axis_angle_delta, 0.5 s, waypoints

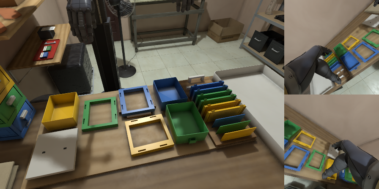R 520 96 397, 0 0 -100, 100 0 0, 96, tips 15 -12 123, 21 106 124, 4 106 125, -13 107 122, -28 104 102. L 404 427 442, 0 0 -100, -100 0 0, 96, tips 15 12 123, 21 -106 124, 4 -106 125, -13 -107 122, -28 -104 102. Base. Camera 1094 245 627, -71 3 -70, 7 100 -2

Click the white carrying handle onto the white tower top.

right position: 0.2 0.5 -0.1; rotation: -0.98 0.18 -0.06 0.2
left position: 0.2 0.6 -0.2; rotation: -1.00 0.06 0.01 0.3
base: 4.3 10.9 2.7
